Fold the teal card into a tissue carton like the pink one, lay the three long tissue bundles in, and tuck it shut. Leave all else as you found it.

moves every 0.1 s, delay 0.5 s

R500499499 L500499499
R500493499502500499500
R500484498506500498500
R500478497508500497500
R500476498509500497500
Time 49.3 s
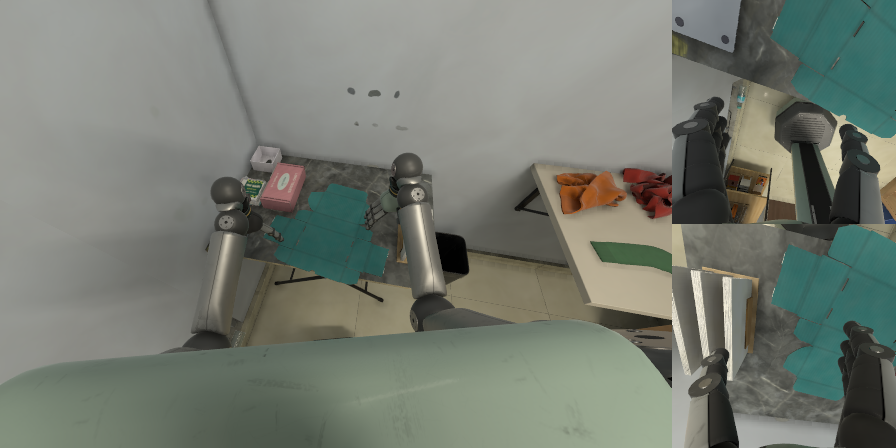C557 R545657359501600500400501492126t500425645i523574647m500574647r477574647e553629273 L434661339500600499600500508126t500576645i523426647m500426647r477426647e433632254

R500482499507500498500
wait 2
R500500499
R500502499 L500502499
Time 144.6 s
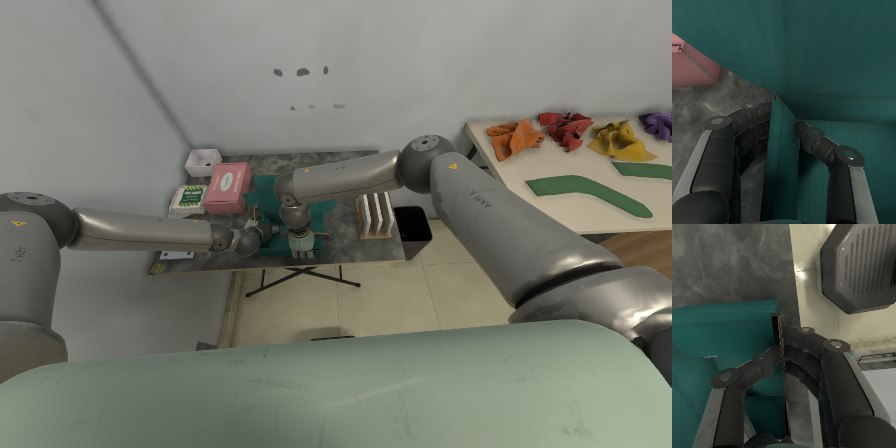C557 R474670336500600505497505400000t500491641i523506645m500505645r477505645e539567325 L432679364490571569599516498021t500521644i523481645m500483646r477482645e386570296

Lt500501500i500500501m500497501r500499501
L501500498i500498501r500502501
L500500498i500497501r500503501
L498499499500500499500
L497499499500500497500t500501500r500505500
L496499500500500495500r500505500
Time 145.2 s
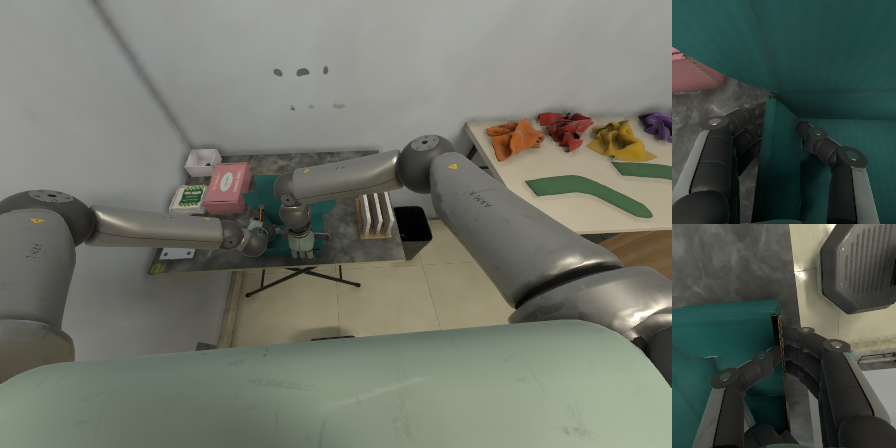C557 R474670336500600505497505400000t500491641i523506645m500505645r477505645e539567325 L432680364485571569597522498025t500524644i523480645m500482645r477480646e387571296

L496498500499500495500r500505500
L497498500499500496500r500505500
L497498500500500496500t500499500r500505500
L497499500500500495500t500499500r500505500
L498498500500500495500t500499500r500505500
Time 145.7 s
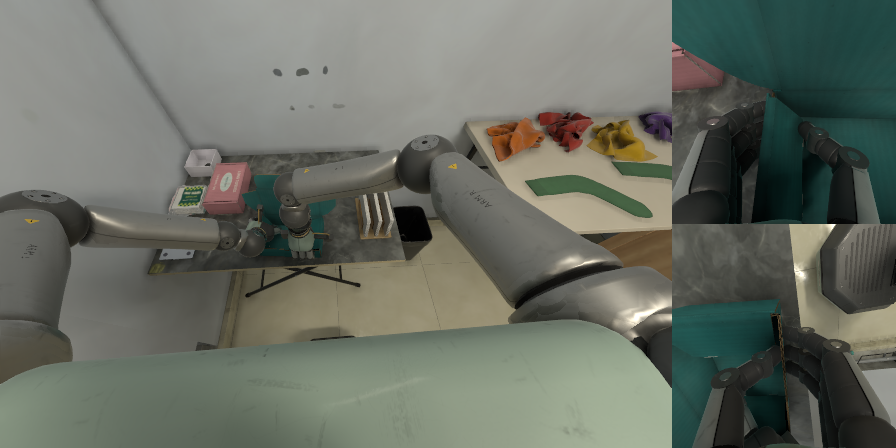C557 R474670335500600505497505400000t500491641i523506645m500505645r477506645e539567325 L431679363489572569598518498030t500526645i523477646m500479646r477485647e385570295

L499498500500500496500r500503500
L500498500500500496500t500488497i500505499m500504499r500504498
L500499500t500477492i500510497m500510497r500509495
Lt500470487i500515495m500514495r500514493
Lt500473488i500511496m500511496r500516492
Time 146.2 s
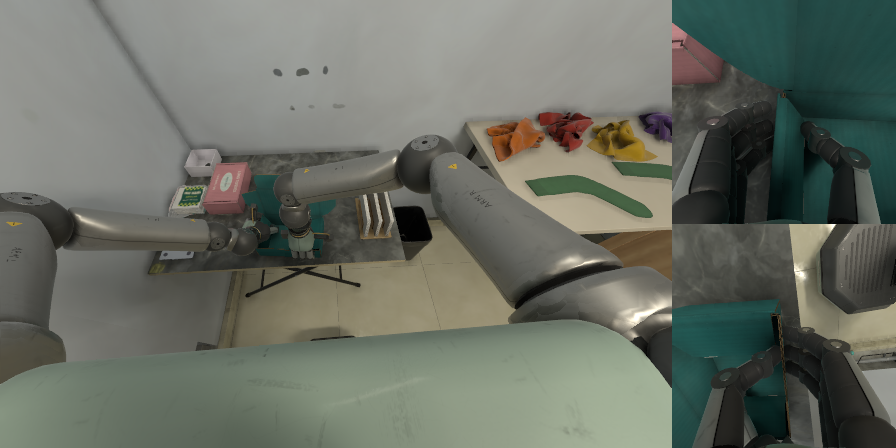C557 R474670335500600505497505400000t500491641i523506645m500505645r477506645e539567325 L430679363495573568600509497032t500529645i523477646m500479646r477491647e382569292

Lt500475489i500509498m500509498r500521491
Lm500508498r500521491
Lt500481491i500507498m500508498r500520491
Lt500483493i500507498m500507498r500520491
L503499499501500500500t500486494i500505498m500506498r500515494
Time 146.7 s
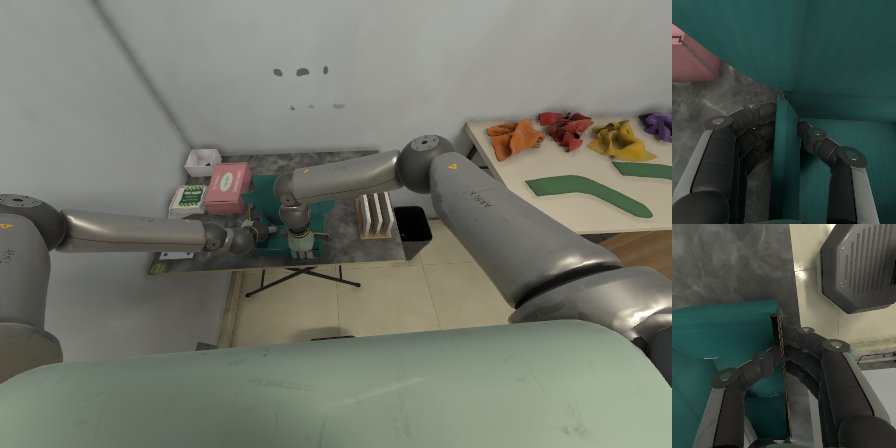C557 R474670335500600505497505400000t500491641i523505645m500505645r477506645e539567325 L430679363498573568600506497014t500520643i523487643m500488643r477490646e381568292

L503500499502500502500t500489496i500503499m500504499r500513495
L503501499503500505500t500492497i500501500m500502499r500512496
L503501499503500506500t500494498i500501500m500502500
L503501499504500507500t500495499i500501500m500501500r500513495
L503502499505501507500t500496499m500501500r500512495
L503503499505501505500t500497499r500510496
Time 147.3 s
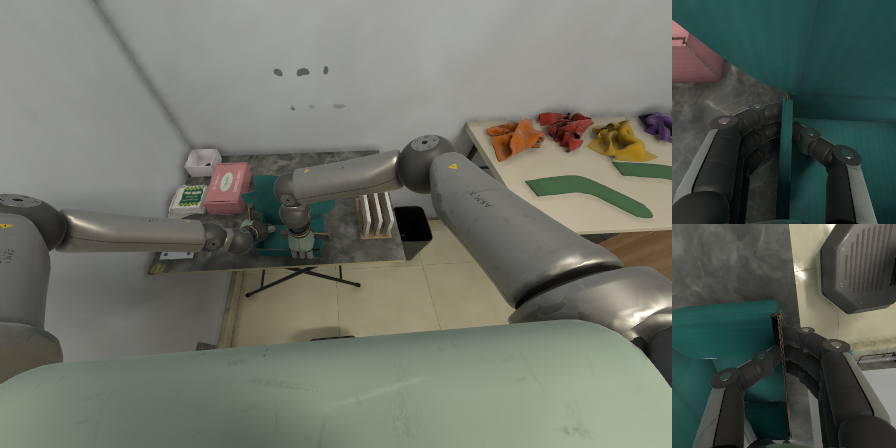C557 R474670335500600505497505400000t500491641i523505645m500505645r477506645e539567325 L430679364496572569600508497005t500514642i523490643m500492643r477494646e382568292

L503504499506501503500
L503504498507501501500t500497499m500500499r500508497
L502506498508501500500
L502507499508502499500t500498499
Lt500495498i500500499m500499501r500505498
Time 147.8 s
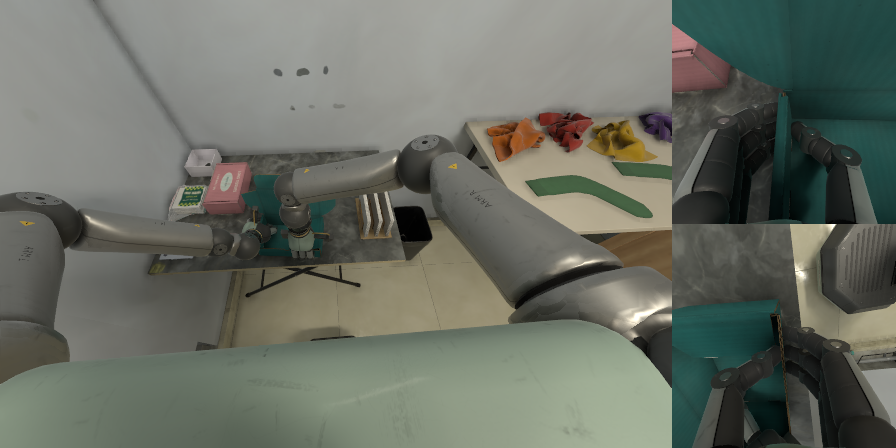C557 R474670336500600505497505400000t500491641i523505645m500505645r477506645e539567325 L430679364489567573598520497007t500516643i523488645m500491644r477496646e386570295

L502508499506501499500
Li500501500
Rt500515493i500489495 Lt500495498i500503500m500501500r500508498
L501508499506502500500
L501509498508502500500m500502500e514513506
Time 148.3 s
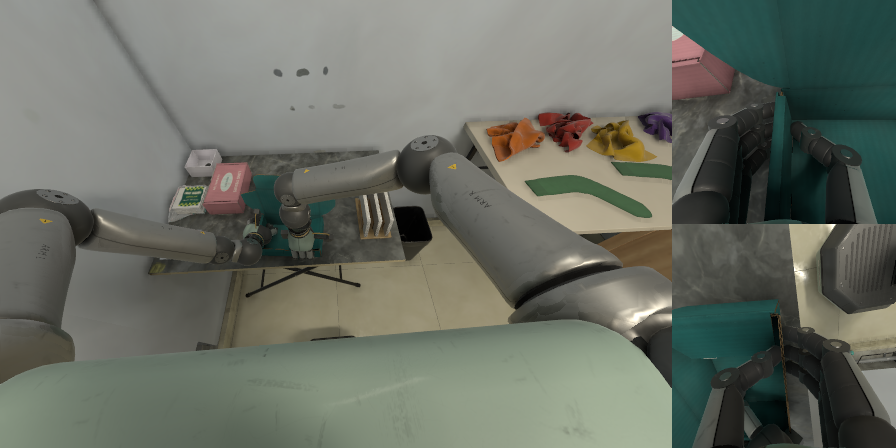C557 R473670336500600505497505400000t500491641i523506645m500505645r477506645e538567325 L429679364488562577598521498008t500515643i523487645m500490644r477496646e387571297

L500510498510502500500t500495499e516516506
hold
hold
hold
L500514499506502502500t500496498
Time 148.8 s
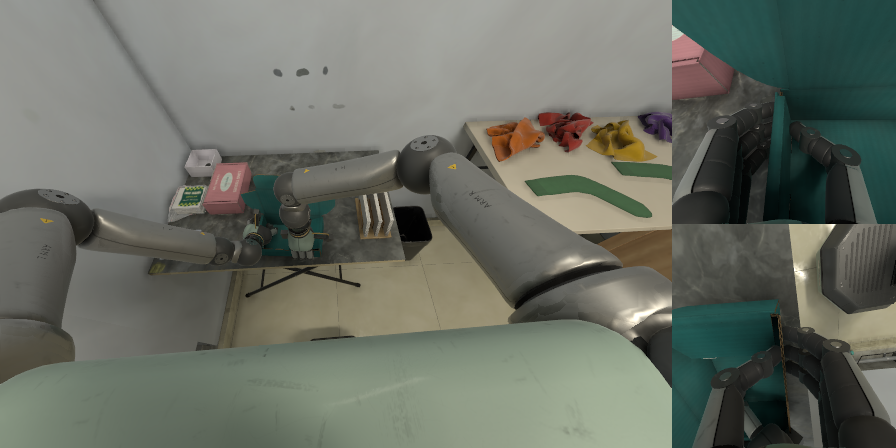C557 R473671336500600505497505400000t500491641i523506645m500505645r477506645e538567325 L430679364489561579598521498007t500514643i523486646m500489645r477495647e387571297

L500514499507502502500
L499514499
hold
hold
R504498501504499500500t500507497i500494498m500494497r500495498 L499514500504503502500t500490496i500507497m500506498r500513494
